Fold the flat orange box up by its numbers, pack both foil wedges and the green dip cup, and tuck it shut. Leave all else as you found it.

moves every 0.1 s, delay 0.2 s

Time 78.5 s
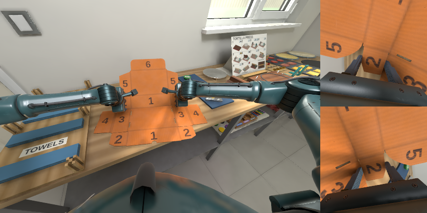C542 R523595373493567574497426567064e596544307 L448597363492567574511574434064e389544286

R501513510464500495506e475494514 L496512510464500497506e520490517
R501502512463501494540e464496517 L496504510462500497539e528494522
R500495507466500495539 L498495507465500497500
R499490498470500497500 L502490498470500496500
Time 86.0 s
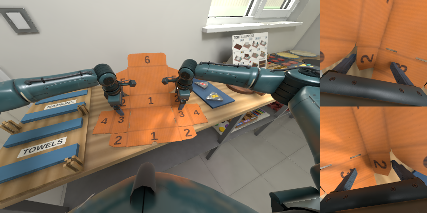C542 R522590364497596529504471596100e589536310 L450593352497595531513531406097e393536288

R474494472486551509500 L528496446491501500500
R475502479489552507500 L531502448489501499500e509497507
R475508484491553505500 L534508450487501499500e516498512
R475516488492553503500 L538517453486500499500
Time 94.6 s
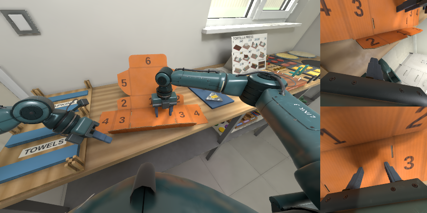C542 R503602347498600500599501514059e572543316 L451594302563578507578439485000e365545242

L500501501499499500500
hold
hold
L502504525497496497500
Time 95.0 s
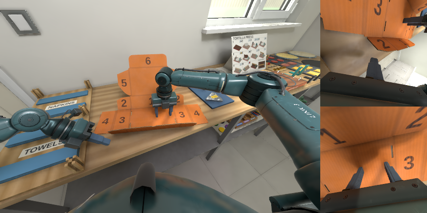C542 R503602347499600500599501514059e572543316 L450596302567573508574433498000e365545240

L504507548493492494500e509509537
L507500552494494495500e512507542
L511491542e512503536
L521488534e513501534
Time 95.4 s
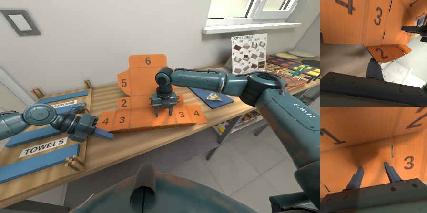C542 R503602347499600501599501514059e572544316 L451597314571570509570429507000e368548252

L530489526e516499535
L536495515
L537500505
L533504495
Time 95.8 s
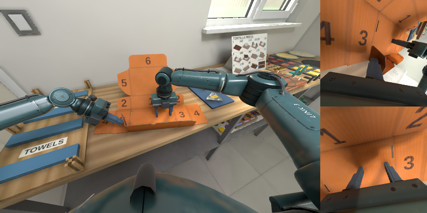C542 R503602347499600500599501514059e572543316 L461593327571570508570429508000e375548266

L526507489
L515506492
L503502499
L488497508
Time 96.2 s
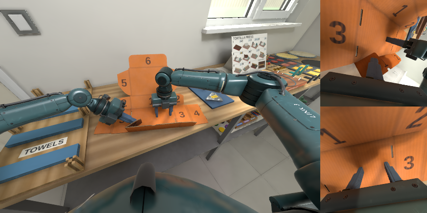C542 R503602347499600500599501514059e572543316 L473595325571570509570429508000e378549271

L476492516
L467491518500500502500
L462492517499500506500
L454497523498500512500e499486501
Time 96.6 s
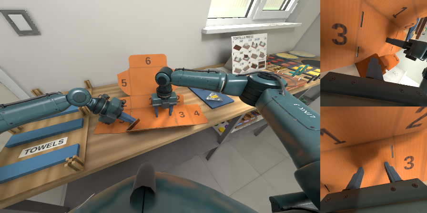C542 R503602347499600500599501514059e572543316 L467593329570570509570429508000e376548269

L447501530499500516500
L445505536502500517500
L449507541505499516500
L463508551509499510500
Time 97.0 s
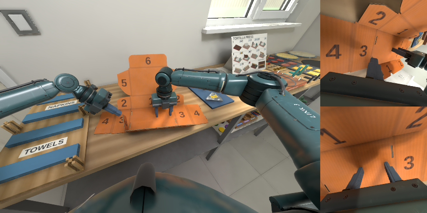C542 R503602347499600500599501514059e572543316 L446592339557582508581443509000e377544271

L478509558512500504500e518504523
L493509555511501497500e521507524
L505508547509501490500
L520508532506502485500
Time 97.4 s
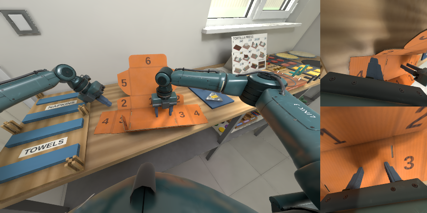C542 R503602347499600500599501514059e572543316 L433595360547586519587451502000e384545280

L530508514504503484500
L529508485500502486500
L521506461496501490500
L517495457494501495500
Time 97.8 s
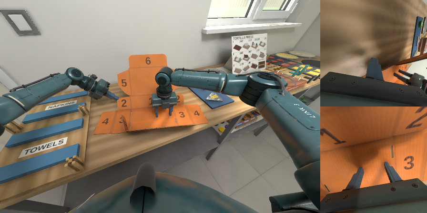C542 R503602346499600500599501514059e572543316 L441598370565573523575435495000e388553283

L521490463492501498500e485490485
L531488475494501499500
L537487485496500499500
L539493496
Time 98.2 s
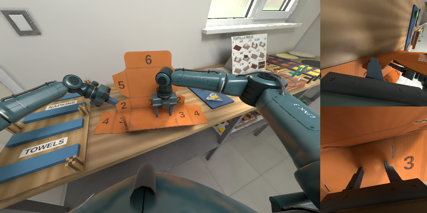C542 R503602347499600500599501514059e572543316 L449594354570570516571429501000e382551276

L537500505
L532506512500501500500
L524510516
L512508512
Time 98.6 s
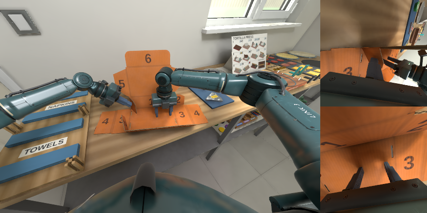C542 R503602347499600500599501514059e572543316 L465592353570570515570429502000e387551283

L502503504
L490495491499500500500
L482490483
L486492487499500500500
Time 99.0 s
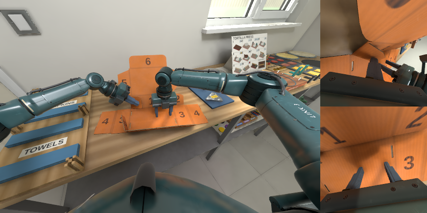C542 R503602347499600500599501514059e572543316 L469594356570570514570429502000e389551284

L495497495
L500500500
hold
L500499499499500500540
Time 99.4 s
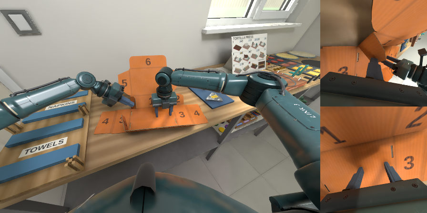C542 R503602347499600500599501514059e572543316 L465591351570570513570429503000e385550281

L502492485495499506540e496484498
R501508498499499499460 L505487472491499514540e499472503
R498499498500501500460 L517498472491500526540e515466519
R498489497499502501460 L527515481493500535540e539465536
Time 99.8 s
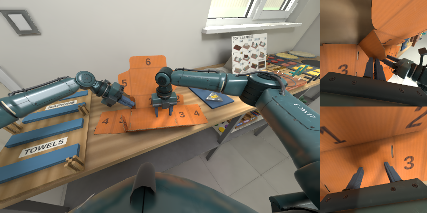C542 R503602346499600500599501514059e572544316 L465589347566575511574434506015e385545281

R512478499499501507460 L527525491495500538532
R528473499498500514461 L520529497496499536500
R543480500497500519500 L512528500497499526500
R552488501497500521500 L506525500498500516500
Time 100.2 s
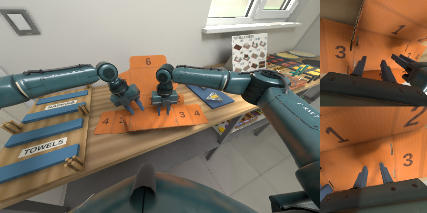C542 R506596345492600499599508513025e582542313 L474595340522597502597478511051e405533296

R556494498497500520500 L501523500499500507500
R556497494497500518500 L501519500500500502500
R551499487498500514500 L500513500
R543501479498500509500e538498458
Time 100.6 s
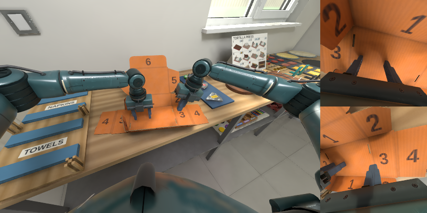C542 R528590345463593496592537512000e608547297 L477604340501600500599499512060e414534301

R531505462498500504500
R519507448499500502500
R506508447499500506500
R494507455498500512500
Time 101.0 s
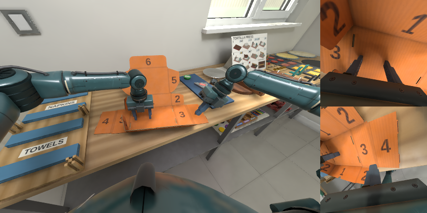C542 R544591333452588495587548511000e623545278 L477604340499600500599501512060e415534301

R480507471497500516500
R472507485497500516500
R479505496498500510500
R491502500499500504500
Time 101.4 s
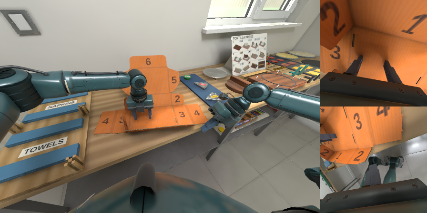C542 R540594316438578493577563510000e628546268 L477604341499600501599501512060e415534301

hold
hold
hold
hold
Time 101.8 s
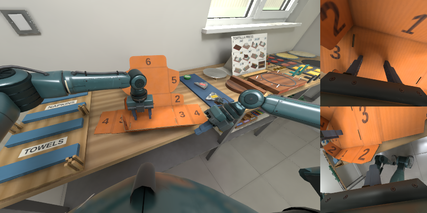C542 R537594316433574493573568509000e628546269 L477604340499600500599501512060e415534301

hold
R500501502
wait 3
R494503521499499503500
R487503539499499505500
R483496542499500504500e482507534
R480490535
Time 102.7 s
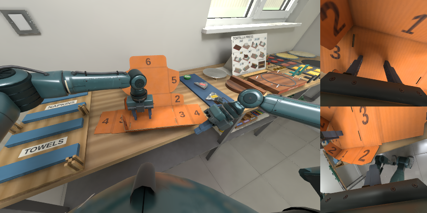C542 R535595321431572492571570509000e625549275 L477604341499600501599501512060e415534301

R472486527
R465488518
R462494507
R463500497
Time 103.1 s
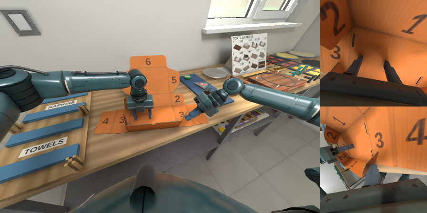C542 R525590334429570491570571509000e616550288 L477604340499600500599501512060e415534301

R469506488
R476509484
R487507489
R497502498
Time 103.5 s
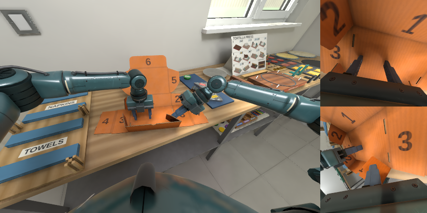C542 R511590332429570491570571509000e611552294 L477604340499600500599501512060e415534301

R510496511
R520491521
R528489525500500497500
R533492526501500493500e503488499
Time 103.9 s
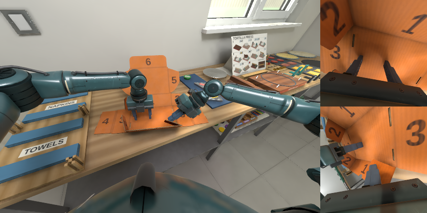C542 R511590332429570491569571509000e612552293 L477604340499600500599501512060e415534301

R540499536501500488500e497485506
R545506548502500484500
R544508555505500484500
R539508557509500486500
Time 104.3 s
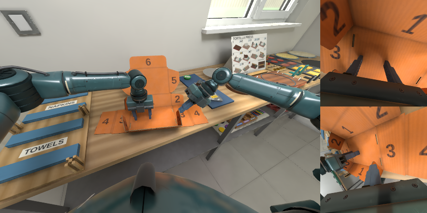C542 R527588346438578493578562510000e610547295 L477604341499600501599501512060e415534301

R524509560512500492500
R507510562513500499500
R492510556510499506500
R483510545506499511500e467510520
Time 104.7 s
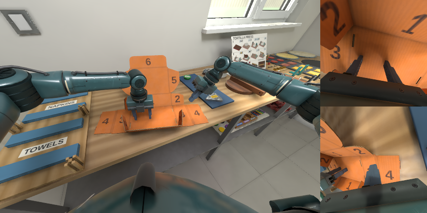C542 R540590370451587504586548517000e601547303 L477604340499600501599501512060e415534301

R473510527502498515500
R467508506500497517500
R475510478496498514500
R489507457494499509500
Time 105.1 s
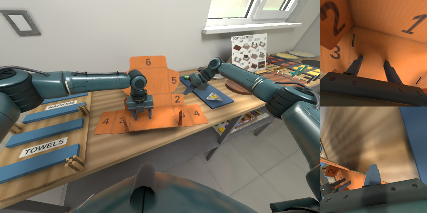C542 R532594384436577508576561523000e590553309 L477604340499600500599501512060e415534301

R494496454493499504500
R488490459492499500500e521492488
R475488470493499499500e509491495
R467487478
